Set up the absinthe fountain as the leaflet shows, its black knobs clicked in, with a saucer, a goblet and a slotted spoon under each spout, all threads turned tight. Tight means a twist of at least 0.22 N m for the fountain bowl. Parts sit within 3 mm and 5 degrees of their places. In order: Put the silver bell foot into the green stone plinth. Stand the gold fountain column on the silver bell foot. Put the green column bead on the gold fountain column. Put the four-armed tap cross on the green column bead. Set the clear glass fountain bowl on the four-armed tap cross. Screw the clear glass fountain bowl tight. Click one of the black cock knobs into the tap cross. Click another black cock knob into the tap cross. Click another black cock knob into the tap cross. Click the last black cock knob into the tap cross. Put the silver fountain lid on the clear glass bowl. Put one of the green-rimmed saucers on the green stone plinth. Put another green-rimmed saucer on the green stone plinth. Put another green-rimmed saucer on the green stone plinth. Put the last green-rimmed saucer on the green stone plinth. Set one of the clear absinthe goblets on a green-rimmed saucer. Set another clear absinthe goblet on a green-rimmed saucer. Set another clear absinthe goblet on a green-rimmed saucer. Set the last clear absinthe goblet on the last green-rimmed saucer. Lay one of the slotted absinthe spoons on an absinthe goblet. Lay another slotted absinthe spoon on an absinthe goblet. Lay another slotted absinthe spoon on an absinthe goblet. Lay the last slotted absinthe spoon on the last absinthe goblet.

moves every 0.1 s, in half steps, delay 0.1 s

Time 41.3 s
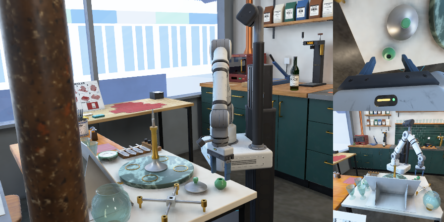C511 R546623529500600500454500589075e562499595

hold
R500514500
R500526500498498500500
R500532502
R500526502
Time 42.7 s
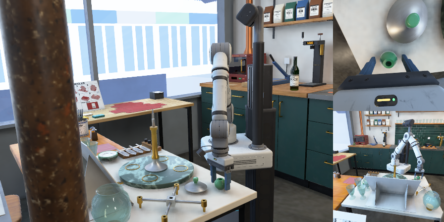C511 R546633529500600499454501589075e560503589

R500500500500500500460
R500498500500500500460
R500498500500500500460
R500500500500500500460
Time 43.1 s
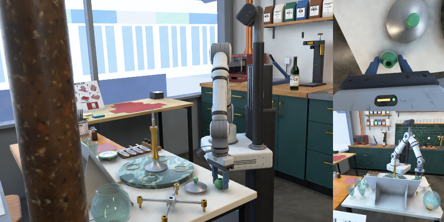C511 R546633529500600499454501589048e560503589

R500500500500500500490
R500500500500500500490
R500500500500500500490
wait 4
R498482502
R494460504
R482432512500498500500
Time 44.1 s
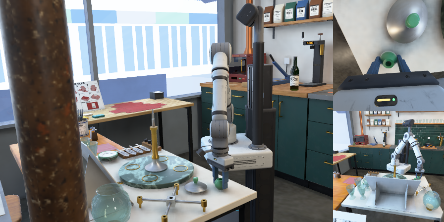C511 R546631530500600499454501589047e560501591

R468416524500496500500
R452404535500496500500
R443400543502494500500
R439400547502494500500
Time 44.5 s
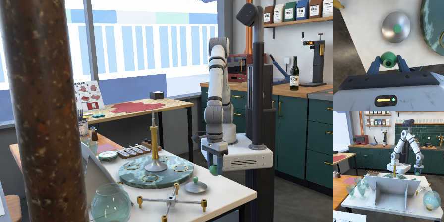C511 R539615535500600499452501587047e560493605

R437404549502494500500
R435404549
R431406549500496502500
R429408551500496502500
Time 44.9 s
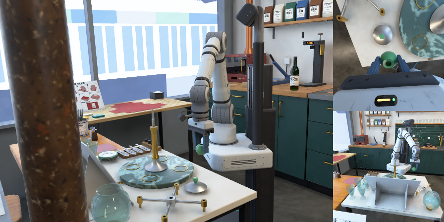C511 R526595544501600499449501586047e560488619

R429410555502496502500
R429412555502494500500
R427412555502492500500
R425414555500492500500
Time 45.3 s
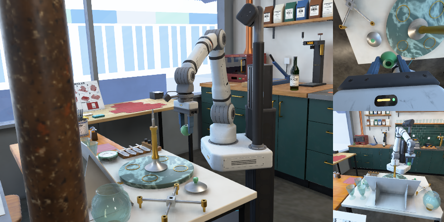C511 R512577555501600499445501584047e560485629

R425416557502492502500
R421420559
R419424561
R417434561500498500500
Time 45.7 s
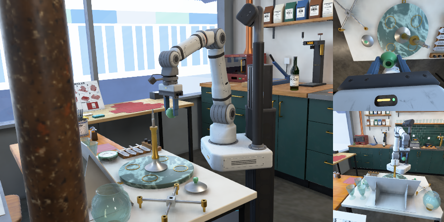C511 R497561567500600500442500581047e560485634

R421444559
R435458549
R451472537502498500500
R472486518
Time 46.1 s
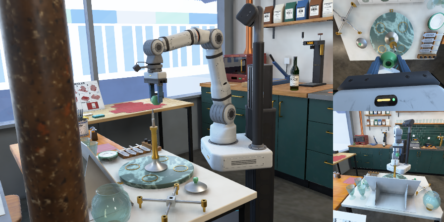C511 R483551578501600499441501581047e556485635

hold
R500498500500500502500
hold
hold
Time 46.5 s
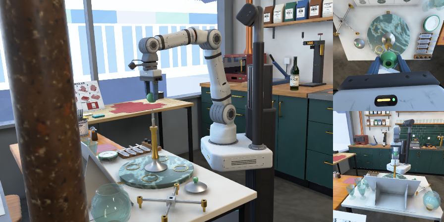C511 R480550579500600500440500580047e556485635

R502520500
R504538502
R504546502
R502540500
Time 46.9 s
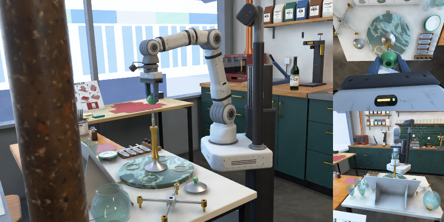C511 R481554579500600500440500580047e556485635

R500536500
R500532500
R500520502
R500512500
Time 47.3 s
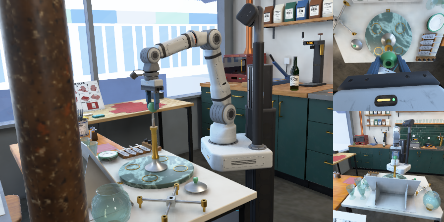C511 R481562579500600500440500580047e555485634

hold
R498502498
R496504498
hold
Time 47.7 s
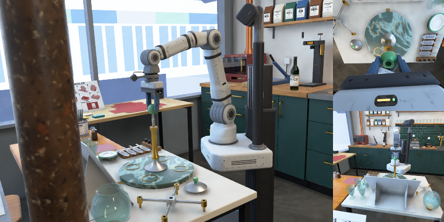C511 R481562579500600500440500580047e555485634

R496504498
hold
hold
hold
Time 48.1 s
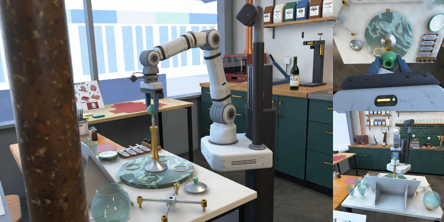C511 R480563579500600500440500580047e554486634

R500508500
R500518500
R500526500
R500526500
R500526500
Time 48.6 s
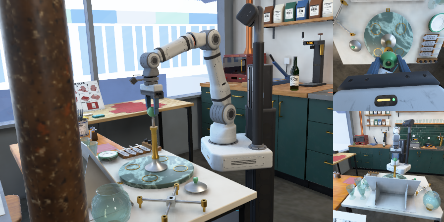C511 R480567579500600500440500580047e553486633

R500526500
R500528500
R500528500
R500528498
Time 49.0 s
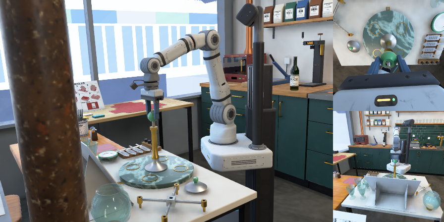C511 R480572579500600500440500580047e552486632

R500528498
R498524498
R498518498
R498510498
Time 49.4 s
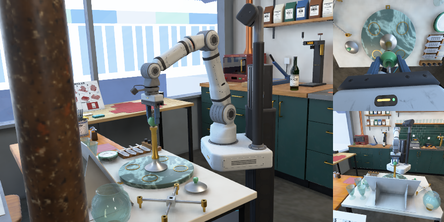C511 R480578579500600500440500580047e551487631

hold
hold
R500500500
hold
hold
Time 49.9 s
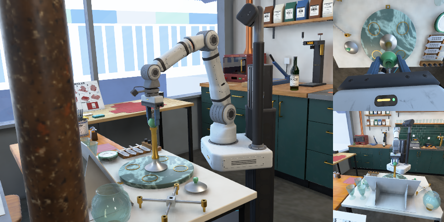C511 R480578579500600500440500580047e551487631

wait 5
R500500500500500500528
hold
hold
hold
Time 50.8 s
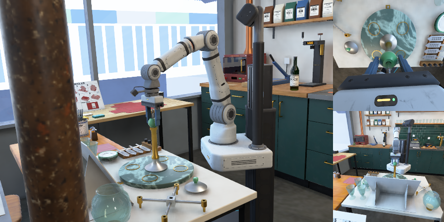C511 R480578579500600500440500580064e551487631

hold
hold
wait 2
R500476500
R498450498
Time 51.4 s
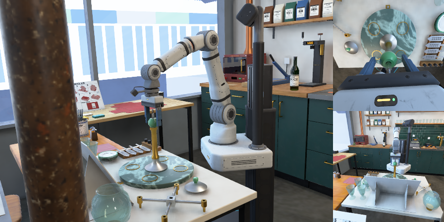C511 R480578579500600500440500580075e551487632

R500428500
R500422500
R500418498
R502420494500496500478
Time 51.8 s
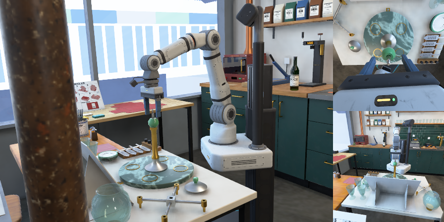C511 R480566579500600500440500580075e554486633

R506440474500488500500
R509466450502480500500
R513504422502476498500
R517536404502476498500
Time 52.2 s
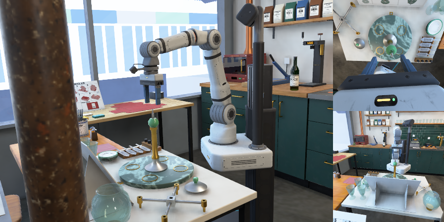C511 R481554574500600500435500576063e554486632

R521556396502480498500
R520564394500482498500
R520568394500484498500
R519572396500484500500
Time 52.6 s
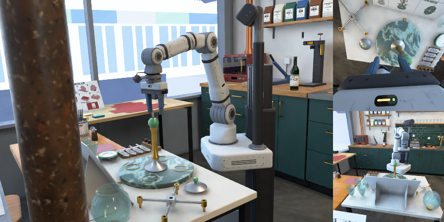C511 R485565552501600502423500564053e546492617

R519574396500482500500
R519576400498482500500
R517580402498480500500
R517582402498480500500
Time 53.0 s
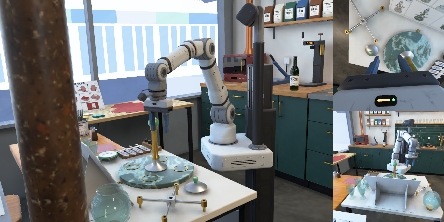C511 R489580531501600502416500554053e541500602

R515584402498478500500
R515586406496478500500
R513588408496476502500
R513588410496476502500
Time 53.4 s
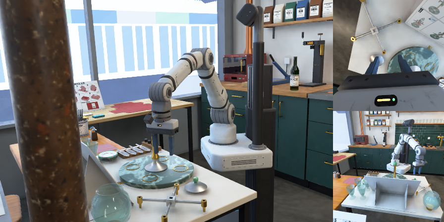C511 R492597512501600502409500541053e538512586

R513590414498476500500
R511588424498478500500
R507576444498482500500
R503558464496488502500
